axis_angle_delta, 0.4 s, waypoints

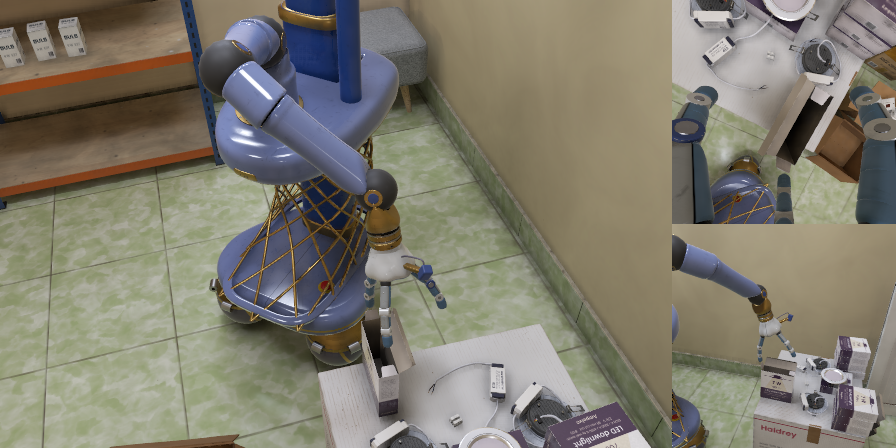R 391 499 725, 22 30 -93, 69 -72 -7, 142, tips 0 -82 147, 71 41 147, -71 41 147. Camera 1099 824 1724, -60 -38 -70, -50 87 -5

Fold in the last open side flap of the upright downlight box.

position: -0.4 -0.2 -2.0; rotation: -0.66 0.75 0.00 1.2; index: 0.0 0.0 0.0; middle: 0.0 0.0 0.0
